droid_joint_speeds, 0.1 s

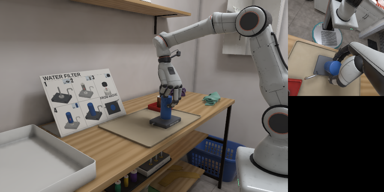R joints 22 17 88 -30 107 161, 536 -212 955, 30 -24 -92, -73 57 -38, 62, tips 21 24 177, 34 106 179, 8 107 178, -14 61 80, -31 59 72. Torso joints 406. Base. Camera 282 806 1240, 34 -91 -25, -93 -35 2

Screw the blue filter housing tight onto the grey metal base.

[-0.07, -0.11, 0.09, -0.46, 0.05, -1.76, 0.45, -0.001, -0.025, 0.000, 0.000, 0.029, 0.001, 0.000, 0.020, 0.000, 0.001, -0.007, 0.032, -0.003, -0.016, 0.045, 0.000, 0.000, 0.000, 0.00]
